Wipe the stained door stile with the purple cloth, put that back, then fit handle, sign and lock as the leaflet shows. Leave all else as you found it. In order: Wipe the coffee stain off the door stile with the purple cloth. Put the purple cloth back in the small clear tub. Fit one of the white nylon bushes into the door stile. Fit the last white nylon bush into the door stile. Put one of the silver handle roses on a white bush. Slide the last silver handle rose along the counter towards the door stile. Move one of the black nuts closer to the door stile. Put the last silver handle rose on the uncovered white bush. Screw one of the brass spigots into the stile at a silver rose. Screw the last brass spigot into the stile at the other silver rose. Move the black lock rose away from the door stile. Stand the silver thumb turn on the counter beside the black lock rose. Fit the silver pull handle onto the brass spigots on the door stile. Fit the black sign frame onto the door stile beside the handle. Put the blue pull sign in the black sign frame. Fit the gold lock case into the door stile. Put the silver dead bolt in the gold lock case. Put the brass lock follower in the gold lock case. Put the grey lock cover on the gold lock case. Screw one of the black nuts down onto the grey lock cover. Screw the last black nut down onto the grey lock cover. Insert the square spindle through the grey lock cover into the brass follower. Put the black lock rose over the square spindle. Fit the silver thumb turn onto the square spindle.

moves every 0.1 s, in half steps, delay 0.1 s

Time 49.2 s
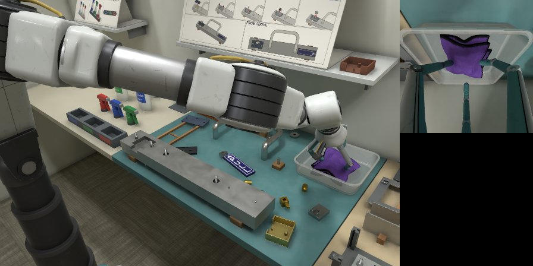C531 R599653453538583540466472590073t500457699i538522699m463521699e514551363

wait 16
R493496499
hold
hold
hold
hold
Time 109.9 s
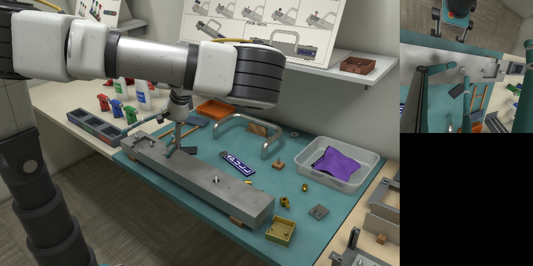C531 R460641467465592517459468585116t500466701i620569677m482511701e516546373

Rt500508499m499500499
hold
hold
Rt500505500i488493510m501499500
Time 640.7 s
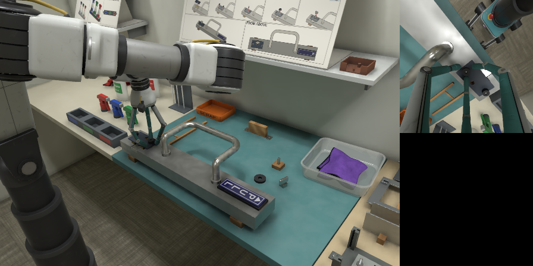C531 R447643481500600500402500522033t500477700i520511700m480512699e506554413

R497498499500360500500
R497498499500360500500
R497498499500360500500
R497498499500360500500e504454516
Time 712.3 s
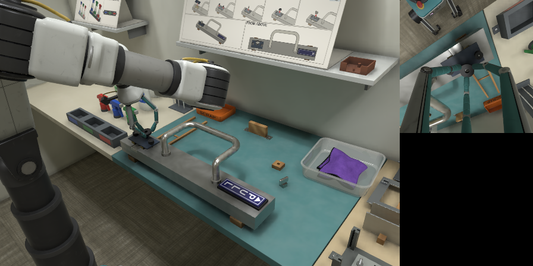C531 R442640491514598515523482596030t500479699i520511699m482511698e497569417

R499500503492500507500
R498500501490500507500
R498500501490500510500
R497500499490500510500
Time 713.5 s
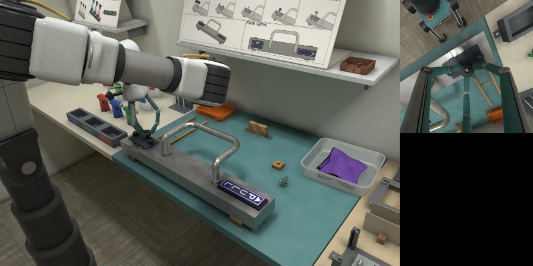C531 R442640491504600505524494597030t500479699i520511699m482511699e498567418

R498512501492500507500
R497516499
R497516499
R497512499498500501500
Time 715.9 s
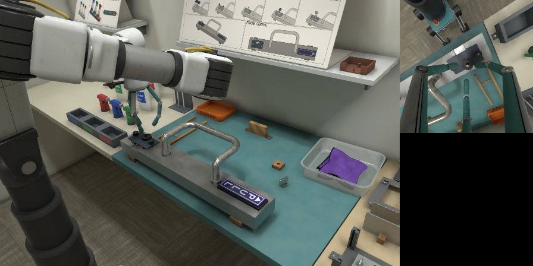C531 R444628490500600501523499597048t500469699i526515699m473516699e501561418

R606458447500480500500e559454411
R620480439500476500500e555464392
R623492437500476500500
R626496438499476498500
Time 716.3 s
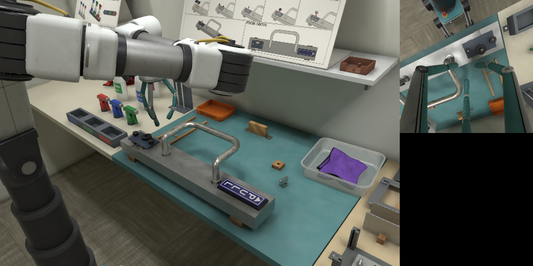C531 R460623482500600501512499599048t500469699i526515699m473516699e508555407

R626498438497476499500
R626498438497474499500
R627498440499474498500
R626498438500474500500
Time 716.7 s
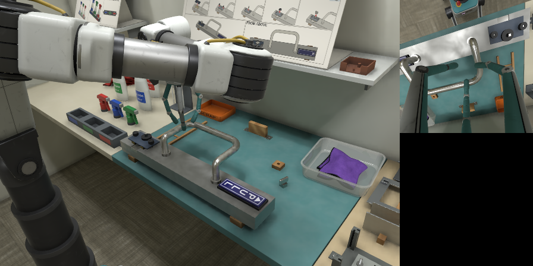C531 R481623472500600500498500600048t500469699i526515699m473516699e514551389

R628498437500476500500e511468403
R628498437500476500500e508468409
R628498437499476498500e503470418
R626498438499476498500e500474425
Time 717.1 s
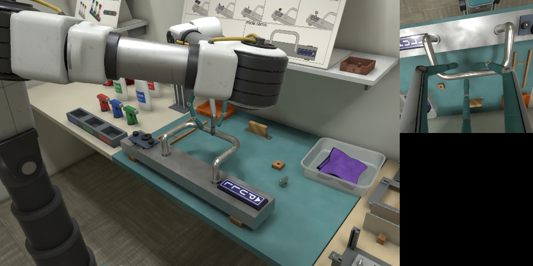C531 R505623460499600500482500598048t500469699i526515699m473516699e517545369

R626496438499476498500
R626496438501474497500
R626496438500474500500
R626498438499474498500
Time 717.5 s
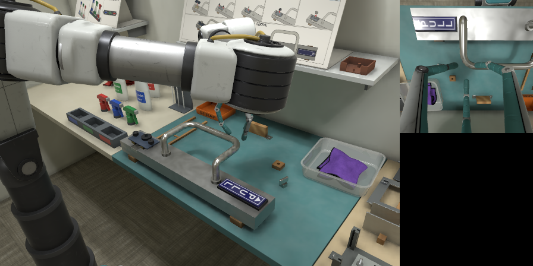C531 R524623452500600500470500595048t500469699i526515699m473516699e516542362

R626502438499476498500
R621512441501476497500
R599544451502480499500
R571582463501486497500e498520505
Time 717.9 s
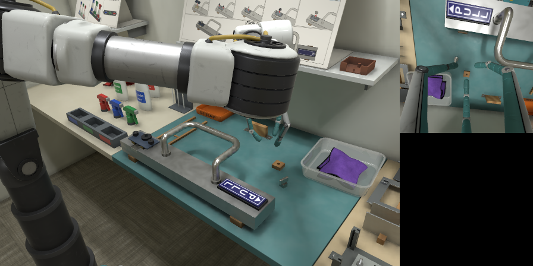C531 R545624442500600500457500590048t500469699i526515699m473516699e516540355

R540612481499492498500e497532515
R516622491e496540523
R502606499e495540521
R497580499
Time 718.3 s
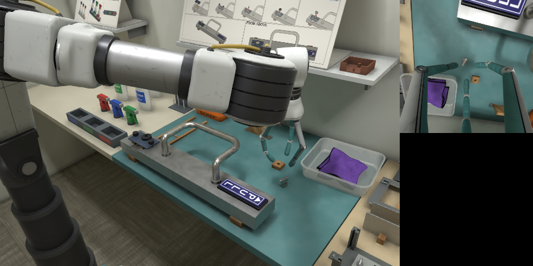C531 R552644438499600500452500588048t500469699i526515699m473516699e515546358

R497546499
R497520499
hold
hold
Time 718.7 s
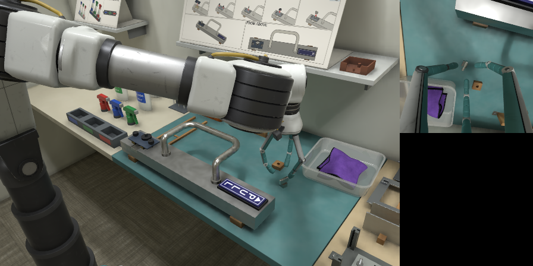C531 R552651438500600500452500588048t500469699i526515699m473516699e515548359

hold
Rt500504500i489493500m511493500
Ri488493501m512493501
Ri490494500m511494500
Rm505497500
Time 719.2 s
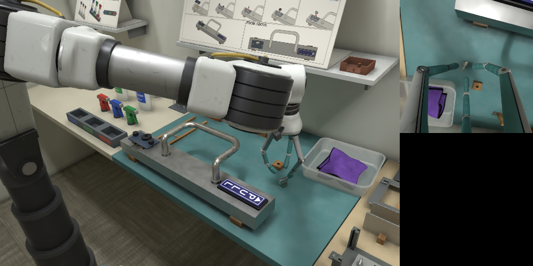C531 R552651438500600500452500588030t500473699i516509700m484510700e515548359

Ri498499500
hold
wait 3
R496512500500496500500
R495528503500492500500
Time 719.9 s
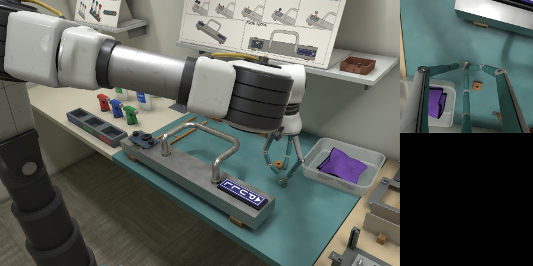C531 R552651438500600500452500588025t500473699i513508700m487508699e515548359

R494542501500492500500
R496544502
R496542500
R496538500
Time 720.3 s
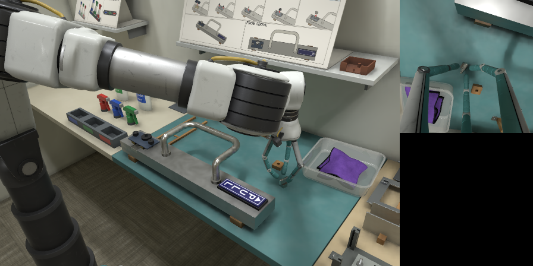C531 R552656438500600500449500586025t500473699i513508700m487508699e514551361

R497526499
hold
hold
hold
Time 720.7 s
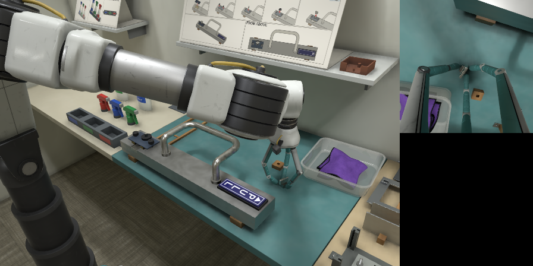C531 R552662439500600500449500586025t500473699i513508700m487508699e514553362

hold
Rt500506501i493496500m506497501
hold
Rt500507501i494496500m506496500
Rt500509499i494496499m504497499
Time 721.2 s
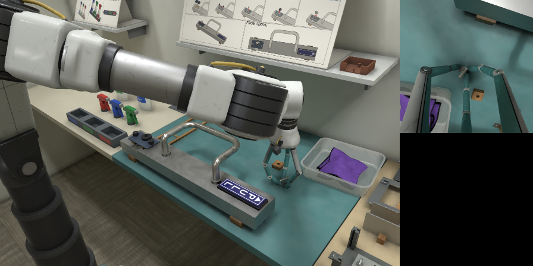C531 R552662438500600500449500586017t500477700i509506700m491506700e514553362

Rt500510499i491494498m506495498
Rt500512497i490492496m508493497
Rt500514496i491490495m510491496
Ri493489495m510490495
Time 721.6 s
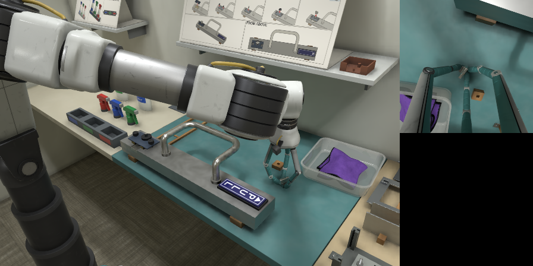C531 R552662438500600500449500586012t500479701i506506701m493505700e514553362

Ri494487495
hold
hold
R497484499
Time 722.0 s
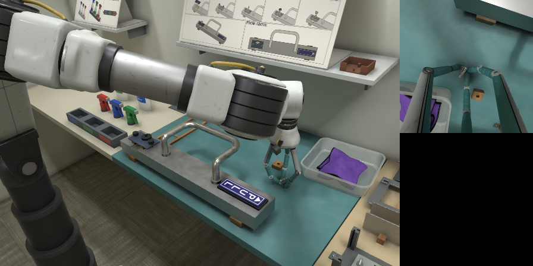C531 R552662438500600500449500586011t500479701i506505700m494505700e514553362

R497472499
R497472499
hold
hold
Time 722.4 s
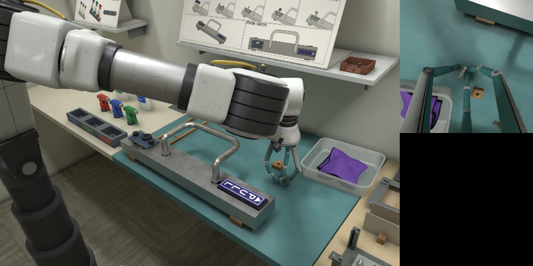C531 R552659438500600500449500586011t500479701i507504700m495505700e514552361

R498494501
hold
hold
hold
R487480505500504500500
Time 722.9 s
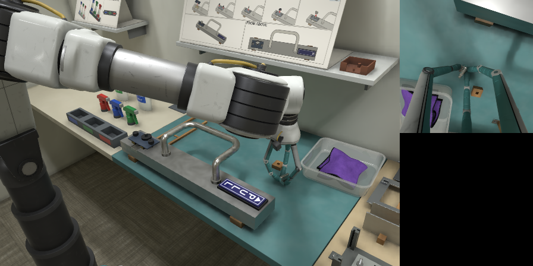C531 R552658438500600500449500586011t500479701i507504700m495505700e514552361

R474460512500508500500
R454428520500514500500
R440404528500520500500e506466485
R428386535500524500500e508460489
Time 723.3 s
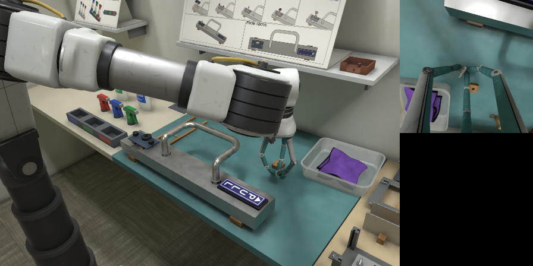C531 R546650441500600500455500589011t500479701i507504700m495505700e514549359

R424380537500526500500
R422380536500526500500
R418382538498528501500
R408396544498530501500
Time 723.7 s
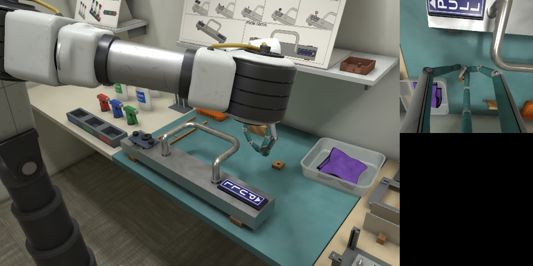C531 R534630447501600501469500595011t500479701i507504700m495505700e515543358

R396416552498536501500
R381446558498540501500
R374470562501544502500e505506552
R369488565501546502500e503512564
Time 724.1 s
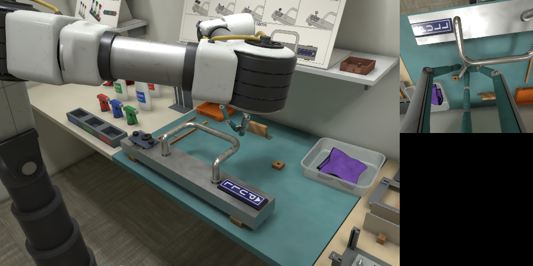C531 R519620455501600500487500599011t500479701i507504700m495505700e516542362

R367494566501546502500
R366496564500546500500
R366498564498546501500
R365498567500546500500
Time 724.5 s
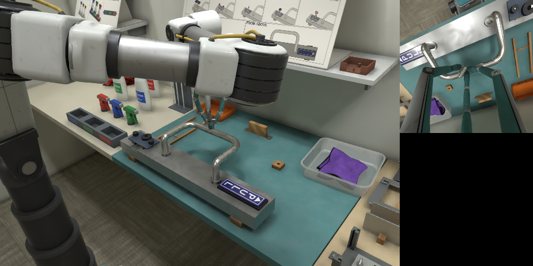C531 R495619467501600500516500599011t500479701i507504700m495505700e516546378

R365498567501546502500
R365496567501546502500e478528598
R366496564501548502500e472524604
R366498564500548500500
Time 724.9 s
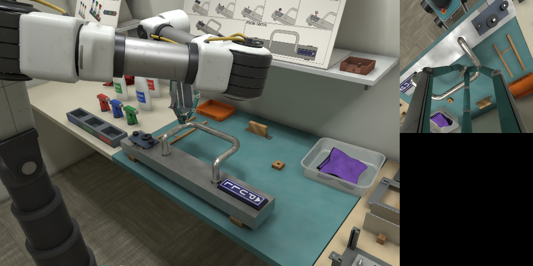C531 R476619477500600500538500592011t500479701i507504700m495505700e514550391

R369502565500546500500
R376522561500544500500
R388546554501538502500
R415568540501530502500
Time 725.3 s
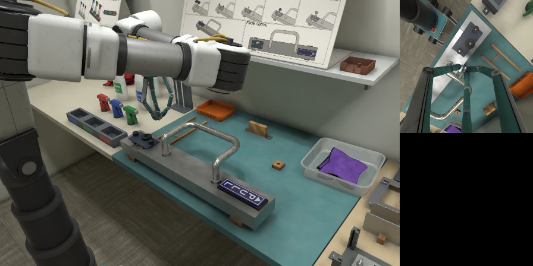C531 R453623488500600500563500578011t500479701i507504700m495505700e505557413

R444572526503518501500
R470560512502510499500
R486540503
R496520500
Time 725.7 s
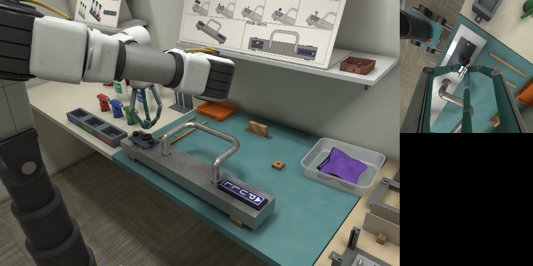C531 R446632492500600500569500572011t500479701i507504700m495505700e500563417

R497510499
hold
hold
hold
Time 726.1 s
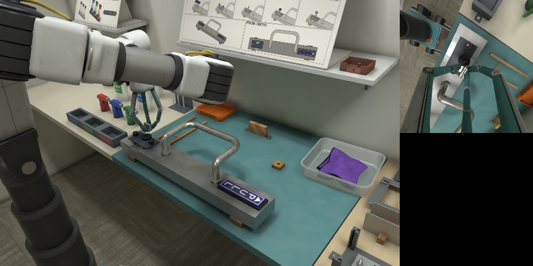C531 R446635492500600500569500572011t500479701i507504700m495505700e499565417

R492500502499500498500
R486502503498502496500
R481506506494502494500
R477506508494502494500
R477508508494502494500
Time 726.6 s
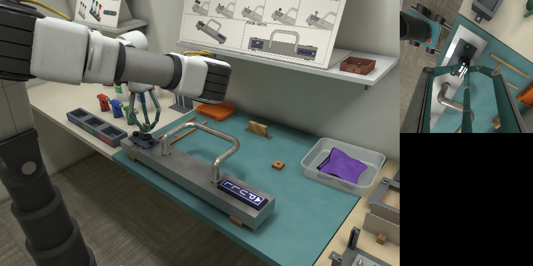C531 R444636492502600498570500572011t500479701i507504700m495505700e497565420

R479506507494502494500
R486506503e491496516
R492506502
R496506500
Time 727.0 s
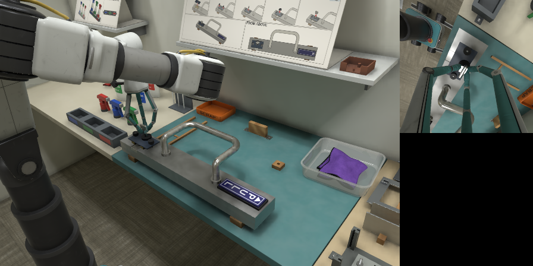C531 R442637493505600496570500571011t500479701i507504700m495505700e495566424

R497506499
hold
R500502500
R503500501
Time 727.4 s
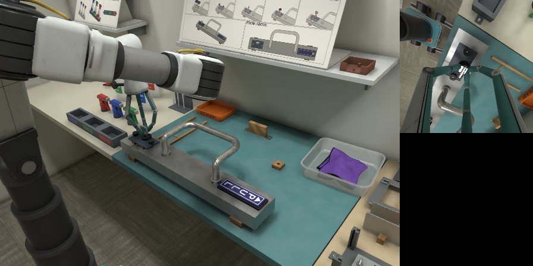C531 R442638493505600496571500571011t500479701i507504700m495505700e495565424

R507500501
R507500501
R507500501
R506500499
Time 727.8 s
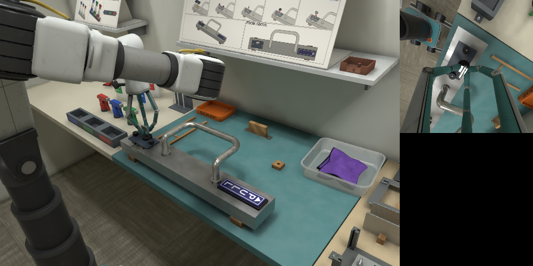C531 R443638493505600496571500571011t500479701i507504700m495504699e495565424

R506500499
R504500500500500504500
R504498500500500509500
R503500501500500513500
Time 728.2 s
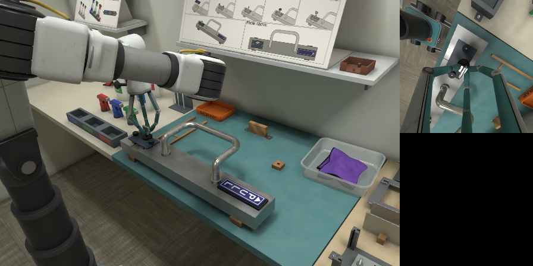C531 R444638493503600496570501571011t500478701i507504700m495504699e496565422

R500500500500500513500
R496502500
R491500500
R489500501501500502500
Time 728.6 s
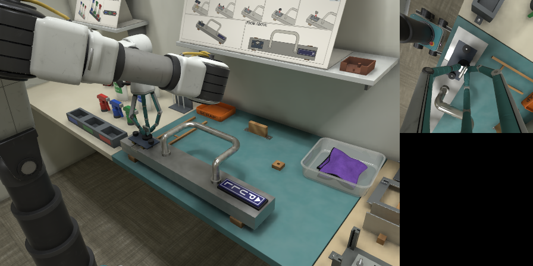C531 R444639493497600496570505571011t500478701i507504700m495504699e497566420

R489500501
hold
R495498498
hold
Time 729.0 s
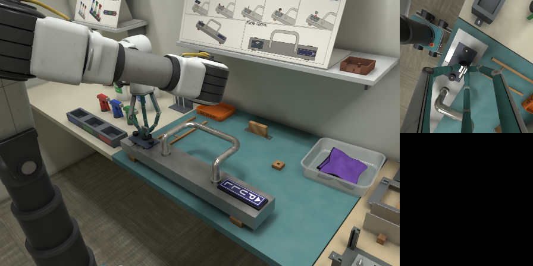C531 R443639493496600496570505571011t500478701i507504700m495504699e497567420

hold
hold
R498502501
R498506501
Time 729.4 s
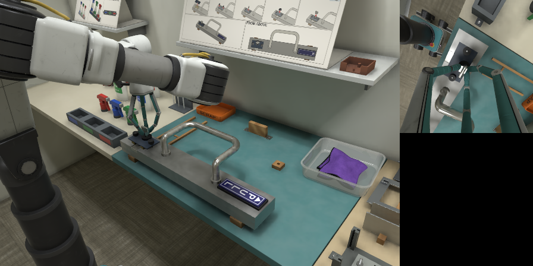C531 R443639493496600496570505571011t500478701i507504700m495504699e497567420

hold
hold
hold
hold
